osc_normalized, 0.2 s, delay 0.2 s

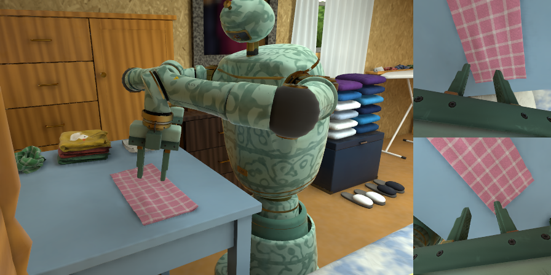R 440 -42 909, 21 7 -97, 87 -46 16, 42. L 537 145 908, 13 -8 -99, -87 47 -15, 43. Base. Camera 757 789 1204, -48 -83 -30, -87 50 -1

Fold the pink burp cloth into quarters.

[0.014, 0.081, 0.009, 0.029, 0.036, -0.222, 0.23, 0.078, -0.084, 0.010, 0.026, 0.044, -0.223, 0.21, 0.000, 0.000, 0.000]
